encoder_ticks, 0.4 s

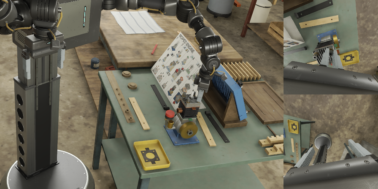R joints -29 146 46 97 -84 46 136, 477 -352 1391, 0 0 -100, 0 -100 0, 110. L joints 98 38 -118 68 -71 14 154, 605 417 1049, -1 0 -100, 55 -83 0, 12. Torso joints 888. Base. Camera 1392 -956 2086, -52 63 -57, 69 71 15
1717,3712,2571,3152,1098,2574,3598,110,3159,2481,708,2824,1242,2209,3806,12,888,0,0,2048

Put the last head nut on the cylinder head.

1720,3714,2569,3148,1095,2578,3593,110,3178,2477,667,2838,1269,2227,3689,0,885,0,0,2048
